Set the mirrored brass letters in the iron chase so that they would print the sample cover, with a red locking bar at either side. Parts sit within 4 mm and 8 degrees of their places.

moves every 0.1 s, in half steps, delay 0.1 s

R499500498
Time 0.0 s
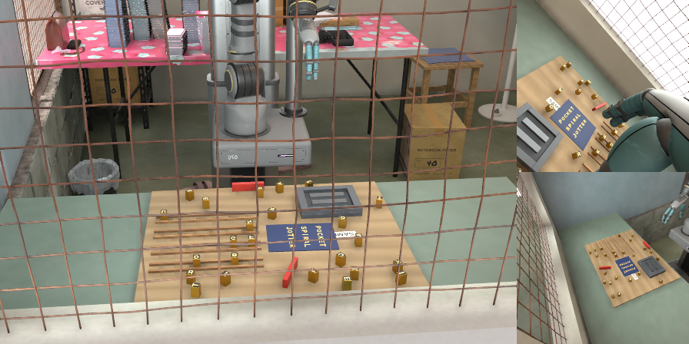C527 R530608594500600500507500400081t513490603i518589604m503590605e489578688

Rm500499500
Ri498500500m500484499
Ri496500500m500463488
Ri496500500m501453468
Ri497500500m502464463
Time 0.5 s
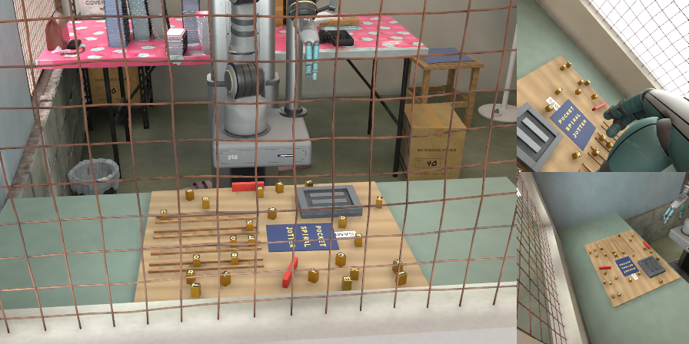C527 R530608594500600500507500400073t513490603i515589604m503562599e489578688

Rm501484473
Rm501496488
Rm500499494
Rm500500496
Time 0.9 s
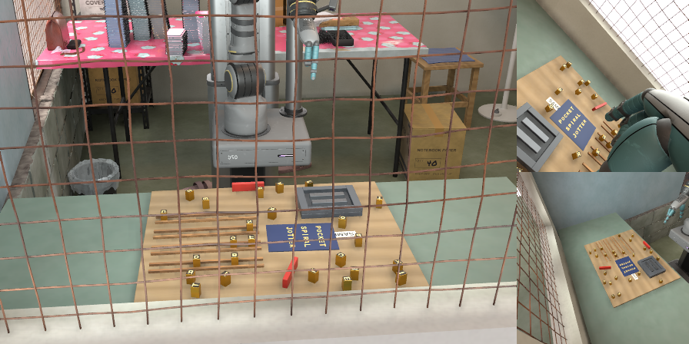C527 R530608594500600500507500400061t513490603i513589604m505537566e489578688

Rm500500497 B503498500
B511492501
B523483502
B534475503
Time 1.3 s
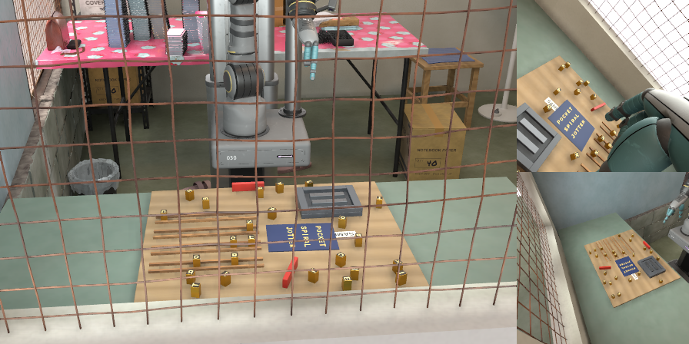C527 R529607592500600500508500400061t513489603i513589604m505537563e488578686

B543469503
B549465504
B552463504
B551463504
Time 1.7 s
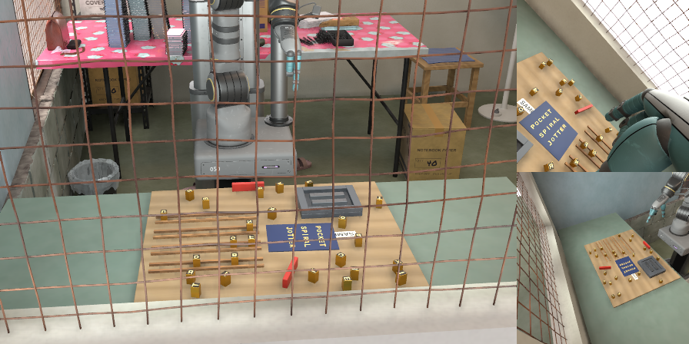C527 R517608573500600500509500400061t513489603i513589604m505537562e477578668

B548465504
B542469503
B534475503
B524483502
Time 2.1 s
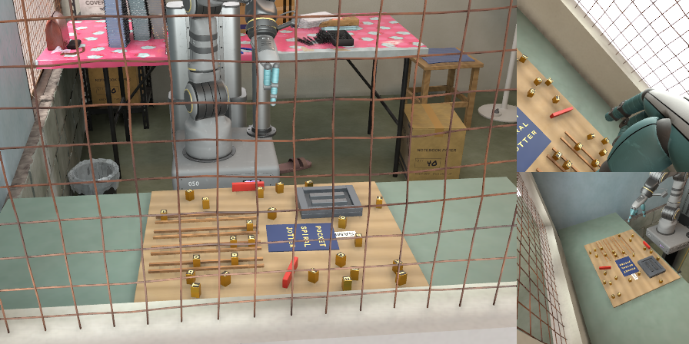C527 R506608552500600500510500400061t513489603i513589604m505537562e465578647

B512491501
hold
hold
hold
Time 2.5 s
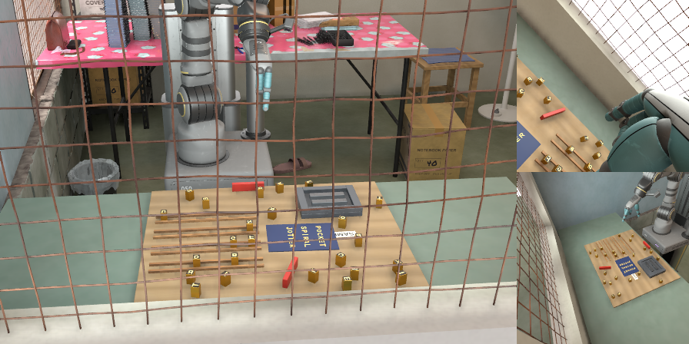C527 R504608548500600500510500400061t513489603i513589604m505537562e460578640

hold
R502520483500504500500
R507540467500508500500
R513572443500512500500
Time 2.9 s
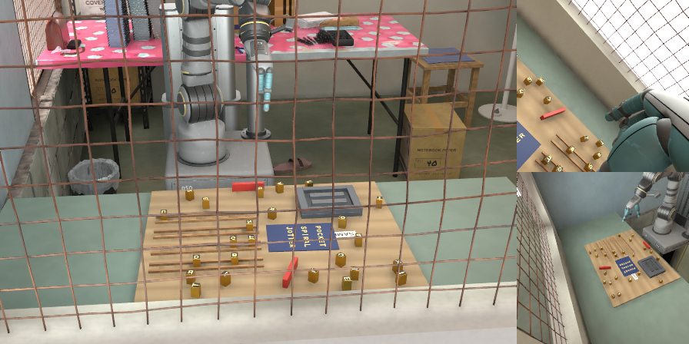C527 R504609547500600500509500400061t513489603i513589604m505537562e461578640

R517592425500516500500
R520608414500520500500
R521612412500520500500
R521612412499520498500
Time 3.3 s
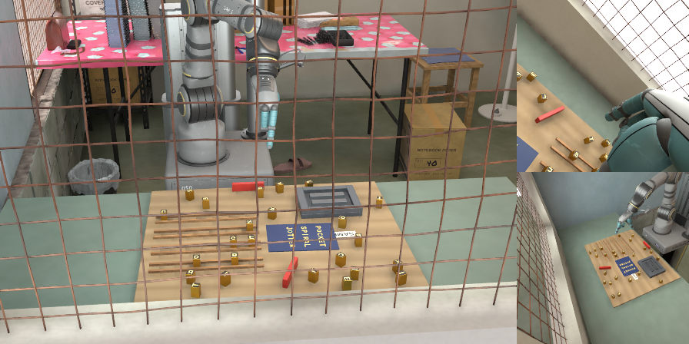C527 R507625534499600500498500400061t513489603i513589604m505537562e465579631

R521612412499520498500
R521612412499520498500
R521612412498520501500
R521612412498520501500
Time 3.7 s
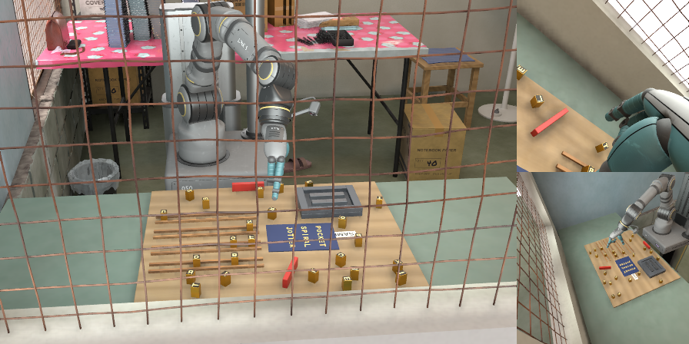C527 R511645519500600501486501401061t513489603i513589604m505537562e473585615

R520610414497520499500
R517598423497518499500
R514582433497516499500
R510560451499512498500
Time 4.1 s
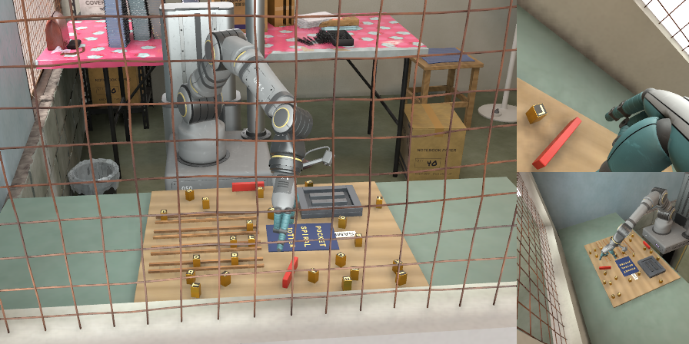C527 R515664505500600501475500403061t513489603i513589604m505537562e482598600

R507540467499508498500
R502520483
hold
hold
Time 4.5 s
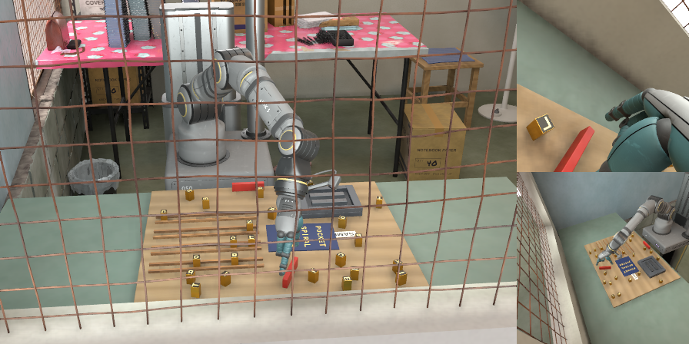C527 R516671499500600500470500405061t513489603i513589604m505537562e486607593

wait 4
R497498499
hold
hold
R500512500
R503526501
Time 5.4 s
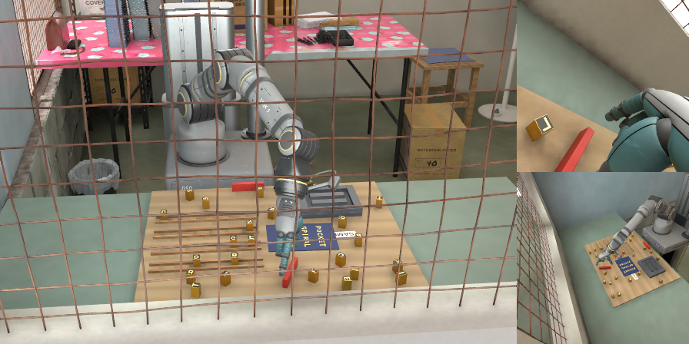C527 R516671499500600500470500405061t513489603i513589604m505537562e486607593

R503534501
R503530501
R498522501
R498514501t500503501i500498501
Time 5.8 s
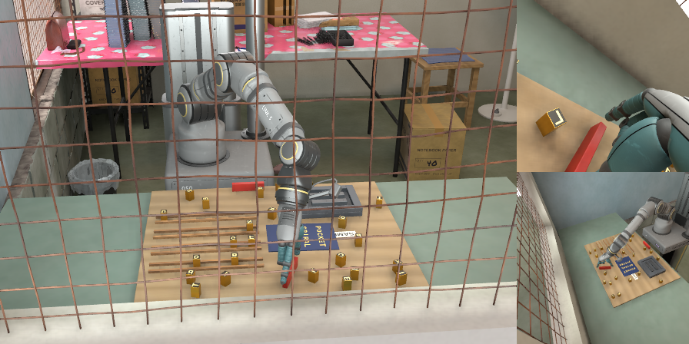C527 R517676499500600500470500405061t513489603i513589604m505537562e487608592

Rt500505501i500496501
hold
Rt500505501i500495501
Rt500505502
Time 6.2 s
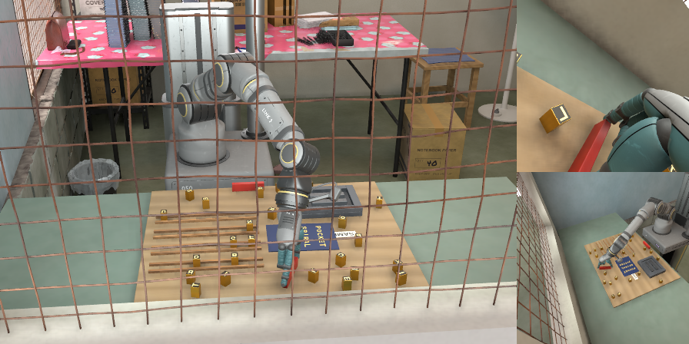C527 R517678499500600500470500405055t513493604i513584605m505537562e487609592

Rt500511503i500493502m500500498
Rt500518503i500488502m500500497
hold
Rm500500497
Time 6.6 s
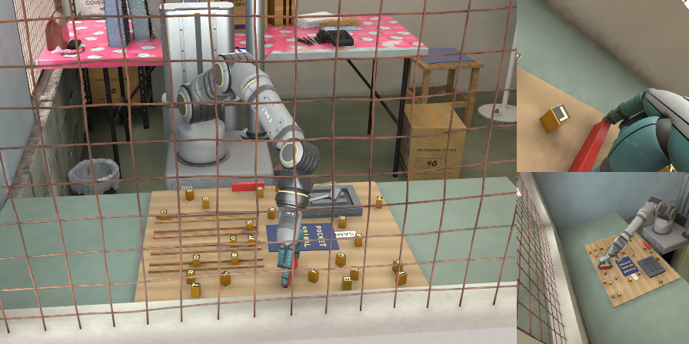C527 R517677499500600500470500404053t513494605i513583606m505537560e487609592

Ri500488502
Ri500487502m500500497
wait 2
Rm500500498
hold
R497498499
R497490499m500500498
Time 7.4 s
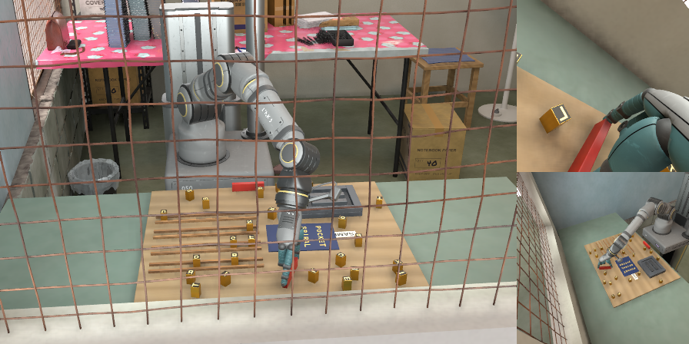C527 R517677499500600500470500405052t513495605i513583606m505537555e487609592

R497468499
R499446503
R504436525498496501500t501514502m500501499
R508440553498492501500
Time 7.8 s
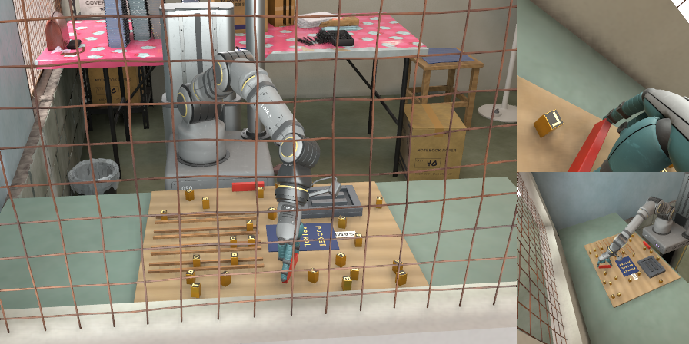C527 R516673499500600500470500405052t513495605i513583606m505537553e486607593

R517458591497484499500
R521478620496480500500
R525494639496476500500
R523498644496476500500
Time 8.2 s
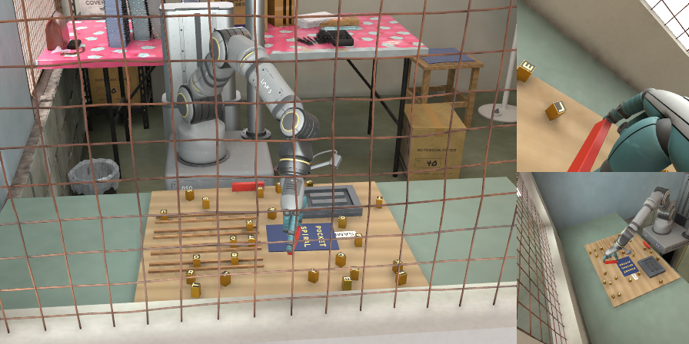C527 R519665512500600498478498402053t513495605i513583606m505538553e484595604

R523500644496476500500
R525500643496476502500
R526500645496476502500
R526500641498478501500
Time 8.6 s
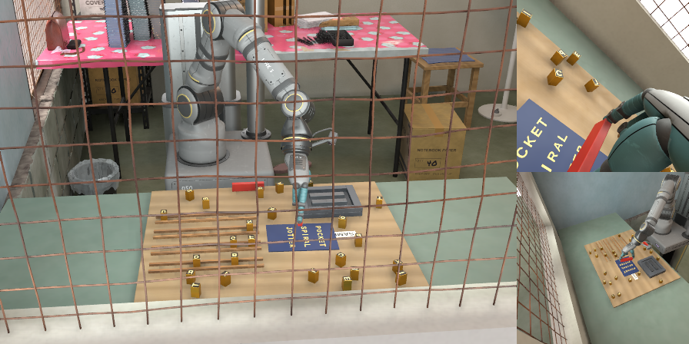C527 R524665538501600494493494400053t513495605i513583606m505538553e478584621

R523502626498480501500
R518504606498482501500
R514508577498486501500
R508512553498492501500
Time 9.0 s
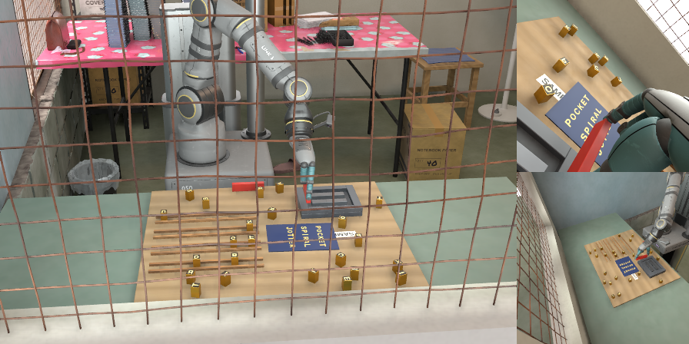C527 R528665561501600492506492400053t513495605i513583606m505538553e471580632

R504510528
hold
hold
Rt499514502
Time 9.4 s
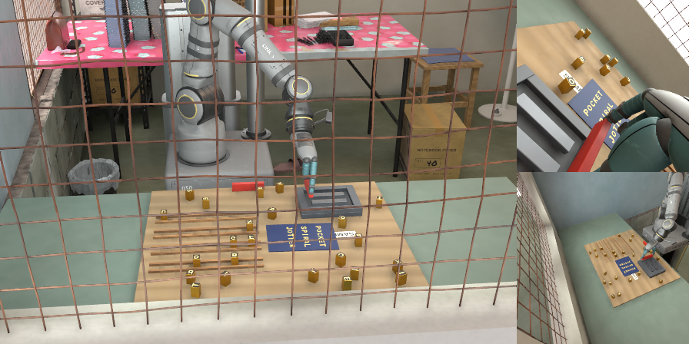C527 R529667568501600491509491401053t513495605i513583606m505538553e469579634

hold
hold
hold
R498500496
hold
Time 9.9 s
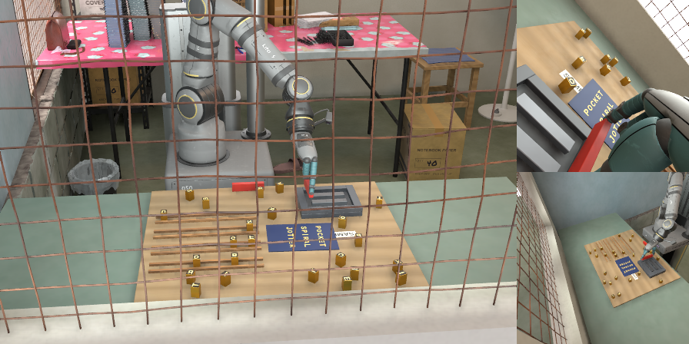C527 R529667568501600491509491401053t512495605i513583606m505538553e469579634

hold
hold
R499500498
R500504500
R500508500
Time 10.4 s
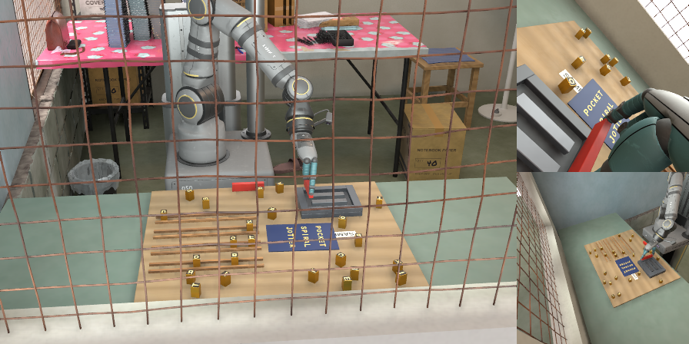C527 R529667567501600491509491401053t512495605i513583606m505538553e469579634

R501512502
R500514500501498502500
R500514500
R498512501
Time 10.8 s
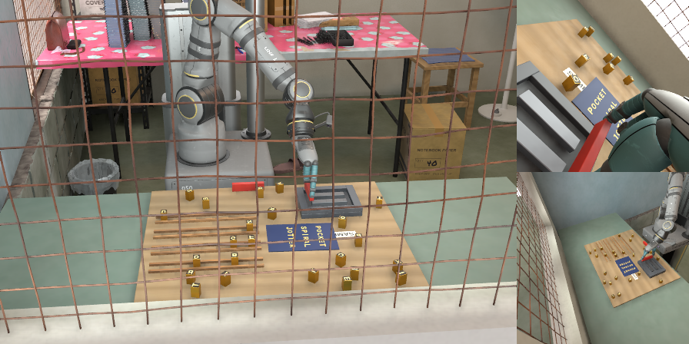C527 R529669568500600491510491401053t512495605i513583606m505538553e470580634

R498510501
R497510504t501514502
R496508505
R496508505
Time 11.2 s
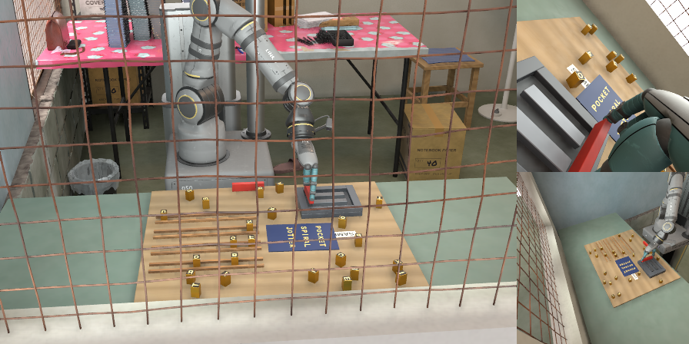C527 R529671568500600492510492401053t512495605i513583606m505538553e471580633

R496508500502500499500
R496510497505502502500
R497512495513502502500
R498510492516500500500t500509502i500491502
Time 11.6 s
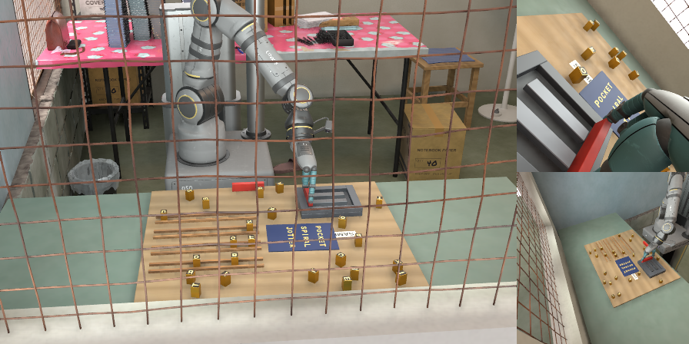C527 R529673568500600493509493401052t513496605i513584605m505538553e472580633

R499504494t500502500i500498500
Rt500499500i500501500
Rt500499500i500501500
Rt500499500i500501500
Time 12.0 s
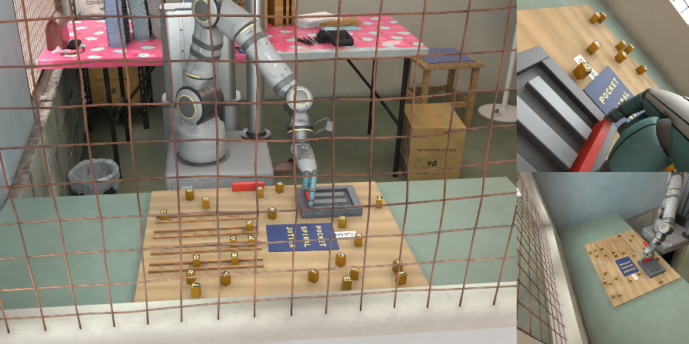C527 R529674568500600500510500400055t513494604i513586605m505538553e473580631

R499498498501500502500t500499500i500501500
Rt500498499i500502499
Ri500502499
Rt500498499i500503499m500499504
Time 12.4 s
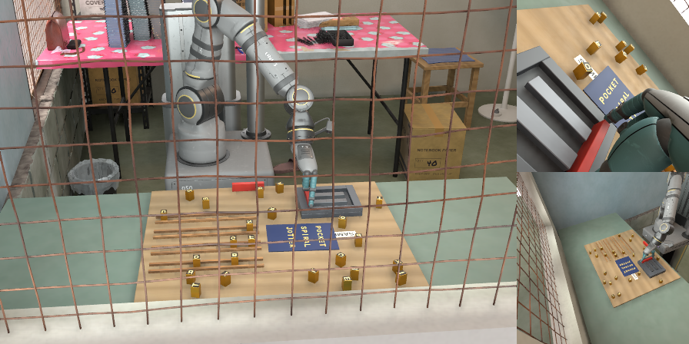C527 R529674568499600500510500400057t513492604i513586605m505538553e473580631

hold
hold
Rt500499500m500500504
Rt500499500m500500504
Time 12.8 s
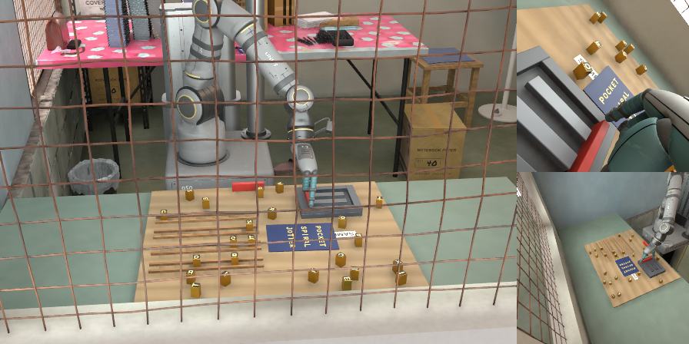C527 R529674568499600500510500400059t513491603i513588604m505537557e473580631

Rm500500504
Rm500500503
R499498498
R498492496
R498474496
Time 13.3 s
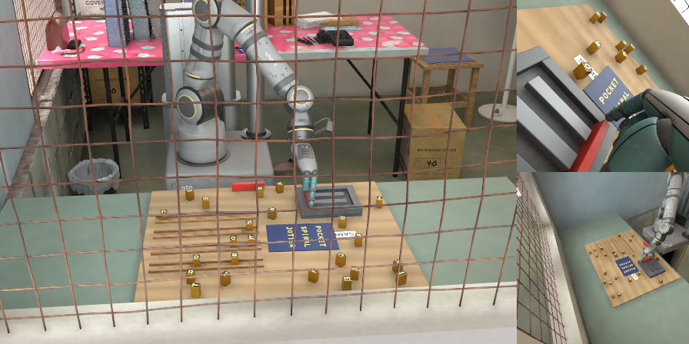C527 R529674568499600500510500400060t513490603i513589604m505537562e473580631

R499458494499498498500
R503452480497490499500
R509460461493478499500t500508501i500496501
R516476437488464502500t500514501i500491501
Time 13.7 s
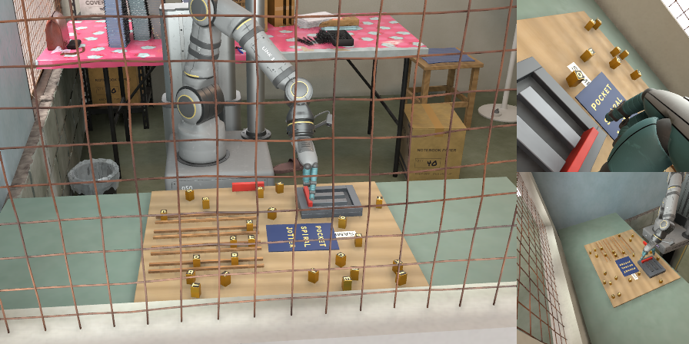C527 R529668567499600499511499401060t513490603i513589604m505537562e470580633

R521490421484452504500t500515501i500488501
R524498410483448507500t500512500i500490500
R523500408483446507500t500512500i500490500
R523500408483446507500t500514500i500489500
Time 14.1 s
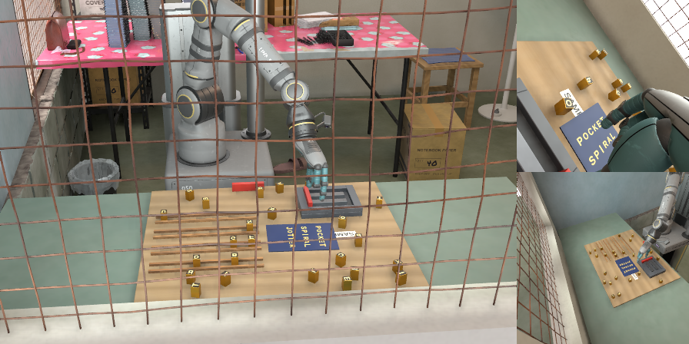C527 R533665554498600491536492407039t513505605i513576606m505537562e473581629

R523500408482446509500t500513500i500489500
R525500407482446509500i500489500
R525500407482446512500t500500499i500497500
R522500406482446512500t500498500i500498500
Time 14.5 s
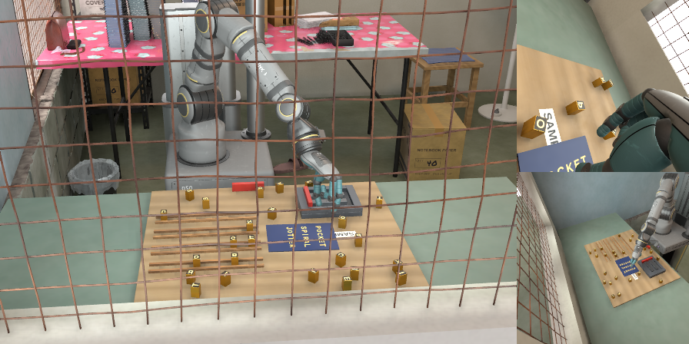C527 R537665538497598480565487425018t513519605i513563606m505537562e475585617

R523498408483446514500t500499500i500498500
R523498408483448516500t500505499i500492498
R525498407483448516500t500502500i500496500
R523498408483448518500t500503499i500496499
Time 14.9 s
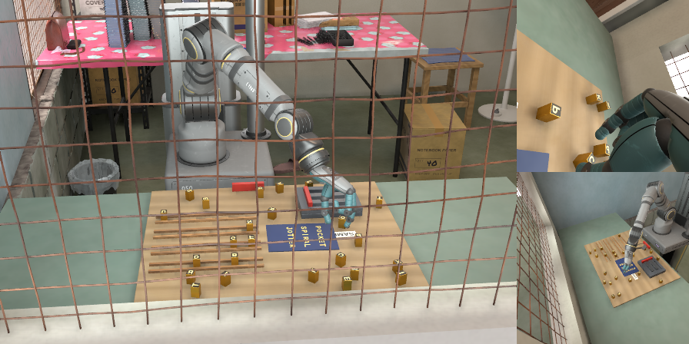C527 R542665521496595469586488451016t513519604i513559605m505537562e469594599

R522502411483450518500t500498501i500501501
R518514420484456517500t500501500i500498500
R515530435488466516500t500499500i500501500
R509542454491476512500t500501500
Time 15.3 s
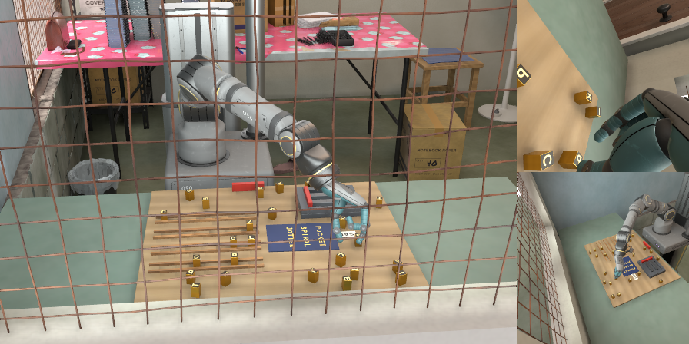C527 R546666505496591459598495480014t513520604i513557605m505537562e469612584

R506540469493484508500
R502526483
hold
hold
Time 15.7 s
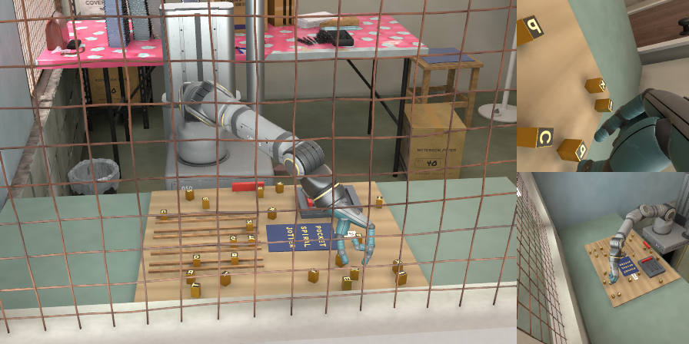C527 R548673499496589455600500492013t513521604i513557605m505537562e474624580

hold
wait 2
R499498503
hold
hold
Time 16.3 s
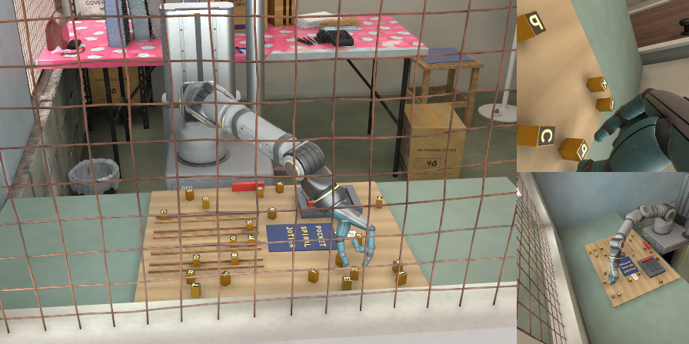C527 R548673499496589455600500492013t513521604i513557605m505537562e474624580

hold
R497510499500498500500
R497522499500496500500t500502500i500499500
R497524499t500503500i500498500
R497514499t500501500i500499500
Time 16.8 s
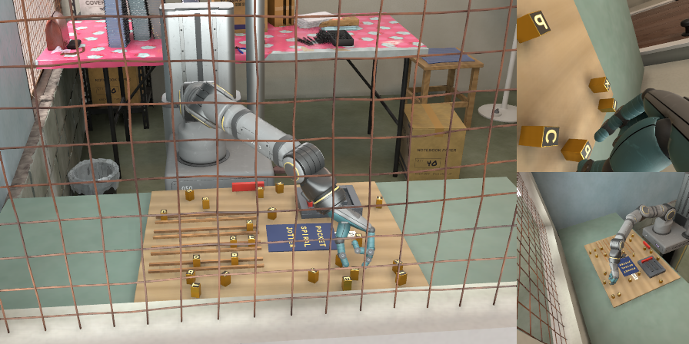C527 R548675499497589455600500493013t513522604i513557605m505537562e474624579

R497506499t500504500i500496500
Rt500504500
Ri500496500
R498500501t500504500i500496500
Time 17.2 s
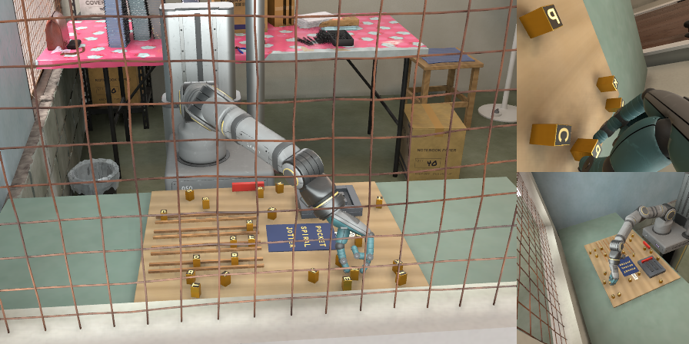C527 R548677498497589455600500494007t513525604i513554605m505537562e474626579

Rt500499500i499500500
Rt500505499i500495499
R497496499t501510497i502490497m500500497
R497490499t501513496i502487496
R498468501
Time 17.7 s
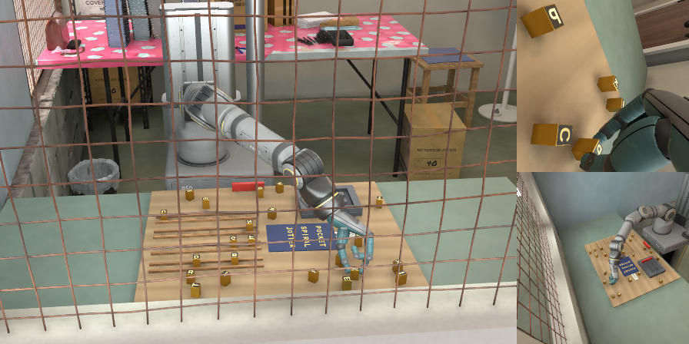C527 R548677499497589455600500494004t513527604i513552605m505537560e474625579

R498444505500502500500t501513496i502487496m500500497
R497432529497516499500
R492440557496536500500m500500497
R485466590493556499500
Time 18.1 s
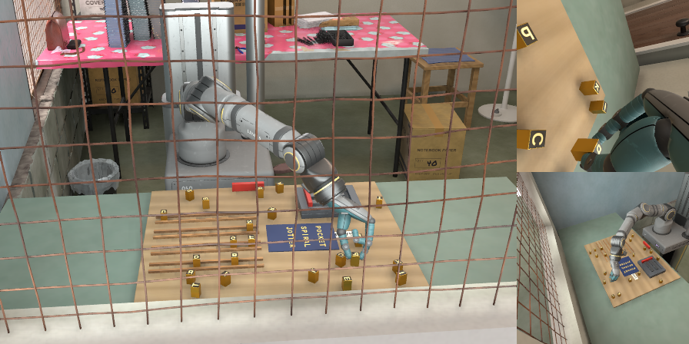C527 R548668501495589454599500489004t513528604i514551605m505537557e473621581

R478488612492570498500m500500498e543352627
R472498622491580496500
R470496625492584493500m500500498
R470492625491586491500
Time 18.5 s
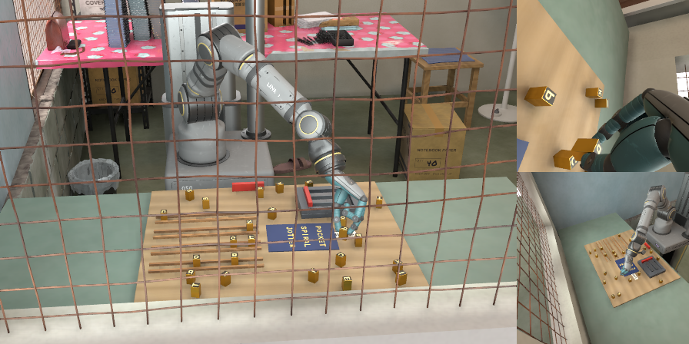C527 R544666520476587456586498449004t513528604i514551605m505537555e478596600

R470492634489592488500
R469494641487598489500m500501499
R473496635487592489500
R476500620491580491500
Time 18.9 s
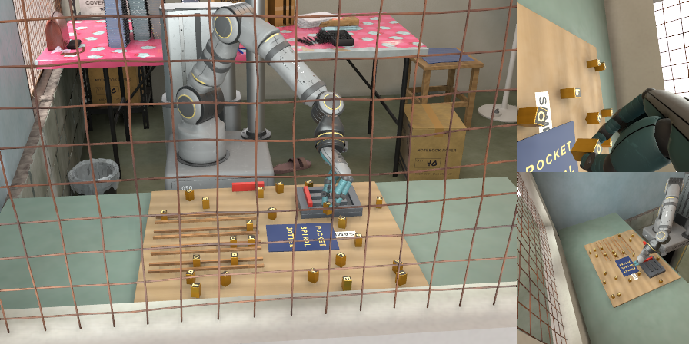C527 R538665544462587468546488412004t513528604i514551606m505537553e486587620

R483506591494560492500
R487508564497544495500
R492508536499526498500
hold
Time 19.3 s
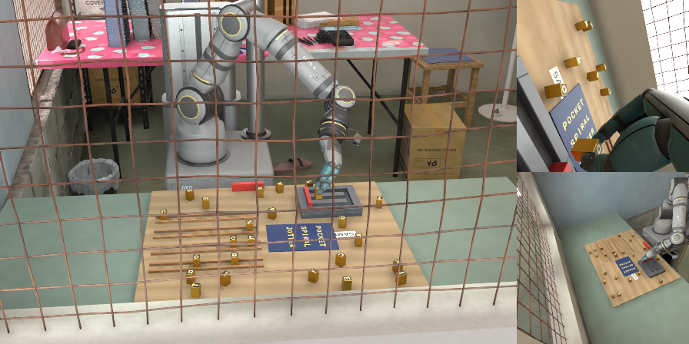C527 R534666560457588479512483402004t513528604i514551606m505538553e489587625

hold
hold
hold
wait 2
R499500498
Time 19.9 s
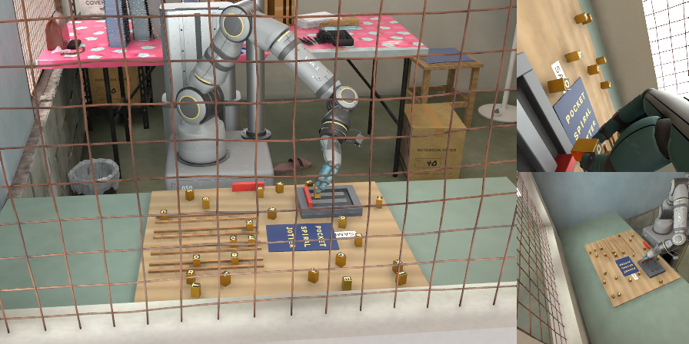C527 R534666561456588481509483402004t513528604i514551606m505538553e490587625

hold
hold
Rt502513496
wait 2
R497502499
R497506499499500498500
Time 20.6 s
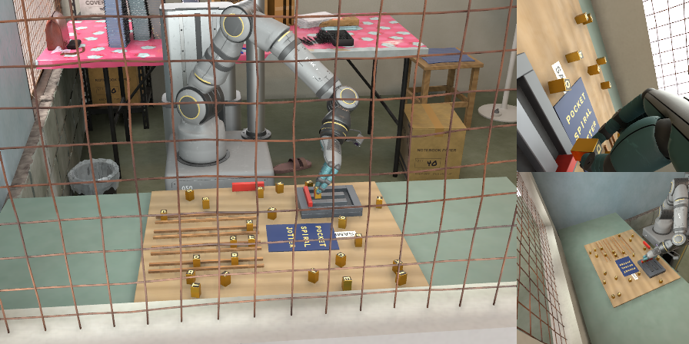C527 R534666561456588481509483402004t513528604i514551606m505538553e490588625

R497510499
R497512499497500499500
R496512497497500499500
R496514497
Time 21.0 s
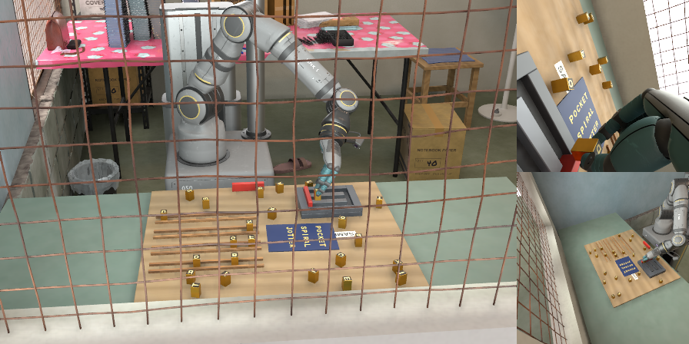C527 R534668561457588480509482402004t513528604i514551606m505538553e490588625

R497514499
R497514499
R498510501
R498508501
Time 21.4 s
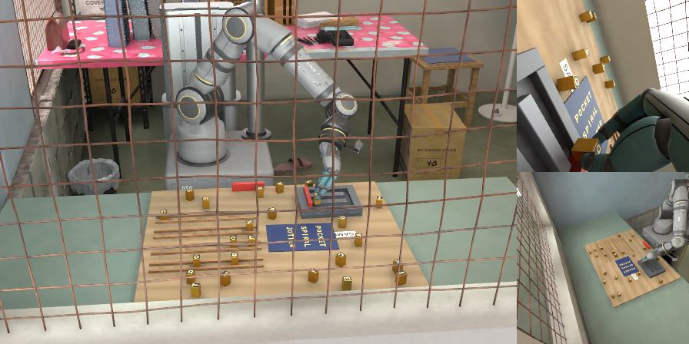C527 R534671561457588479509481402004t513528604i514551606m505538553e491589625

R497506504
R498506505
R496506502507498501500
R495508496516498500500
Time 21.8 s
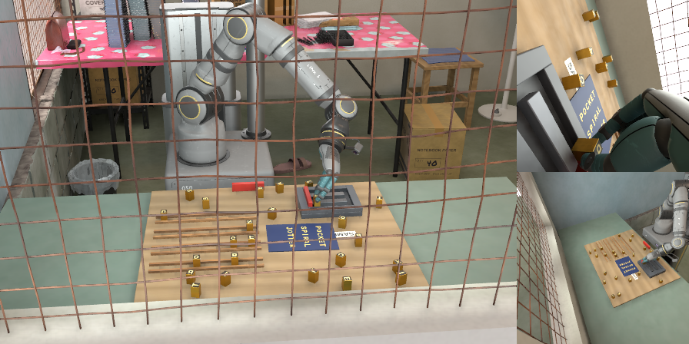C527 R534672561457588479509481402004t513528604i514551606m505538553e492589625

R494508489523500501500
R492508489526500502500
R493506490522500502500t501506498i501493498
Rt500501500i500501500
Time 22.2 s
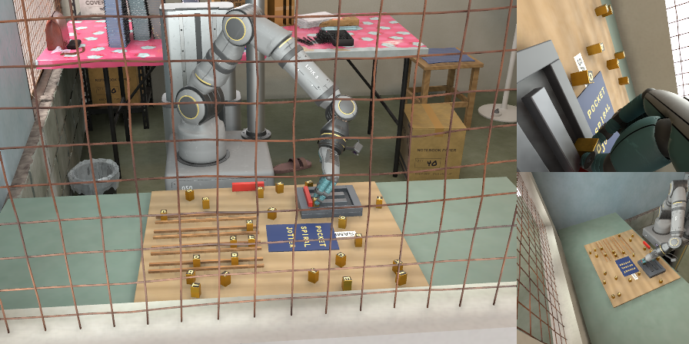C527 R533674561456589489510493401004t513528604i514551606m505538553e491589623

R496500497t500499500
Rt500499500i500502500
Rt500498500i500502500
Rt500497500i500503500
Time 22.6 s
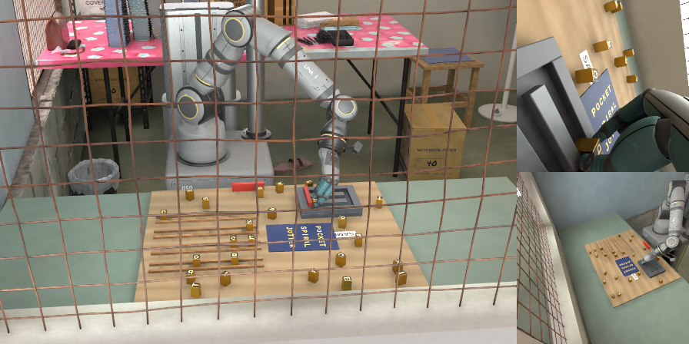C527 R533674560455589494510498401007t513526605i514553606m505538553e491589622

Rt500497500
Rt500497500
hold
hold
